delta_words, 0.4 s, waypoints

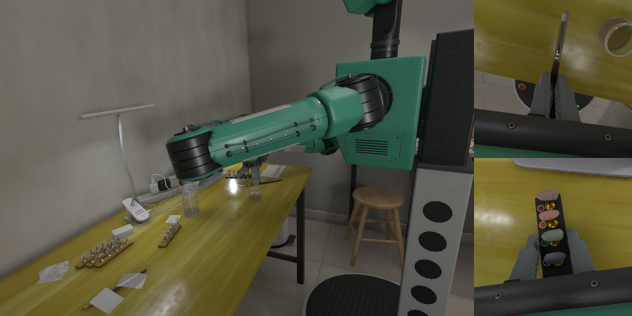R -19 426 1149, -69 71 12, 16 0 99, 33. L 46 352 862, 6 100 -3, 37 0 93, 7. Base. Camera 1234, -2 29 96, 100 7 0

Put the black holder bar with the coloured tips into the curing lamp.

R left 28 down 5 away 17 cw 16 close 33 L right 0 close 7 B500500500
